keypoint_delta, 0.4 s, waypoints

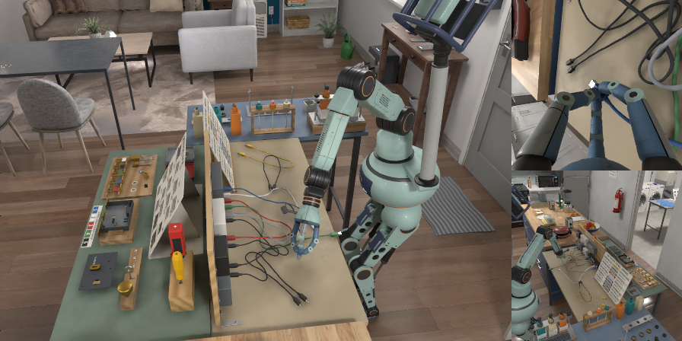R 133 1043 1039, -25 69 -68, 24 73 64, 4, tips 0 -2 144, 13 4 147, -12 6 147. Base. Camera 1965, -1 57 82, 100 2 0

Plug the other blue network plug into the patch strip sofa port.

R500500500501503503499497497t500509494i480492489m518490489 B500500500
